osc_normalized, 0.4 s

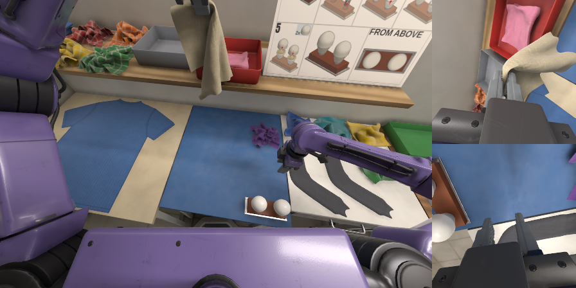R 368 -275 138, 0 0 -100, 98 -20 0, 36. L 500 27 608, 73 -7 -68, -68 7 -73, 9. Base. Head 0 57. Camera 119 0 695, 54 0 -84, 0 -100 0

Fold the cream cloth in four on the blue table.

[0.000, 0.000, 0.000, 0.000, 0.000, 0.000, 0.23, 0.397, -0.239, 0.009, -0.023, -0.146, -0.039, 0.86, 0.000, 0.000, 0.000, 0.000, 0.000]
